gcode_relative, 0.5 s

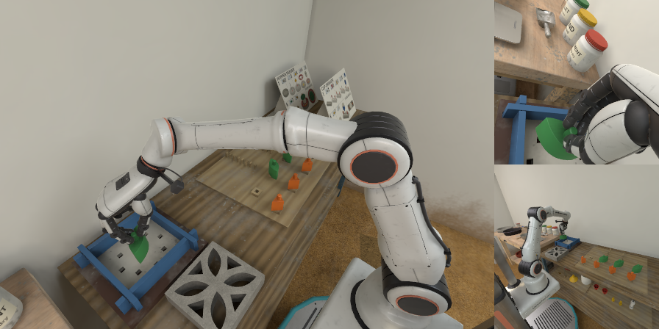R 641 360 195, 2 5 -100, 37 93 5, 4, tips 21 52 176, 34 79 178, 9 77 177, -15 60 80, -31 59 72. Base. Camera 165 440 736, 52 -58 -63, -74 -67 1

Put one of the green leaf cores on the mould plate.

G91 G1 X2.1 Y29.9 Z-13.4 A0.0 B0.0 C0.0 S0.0
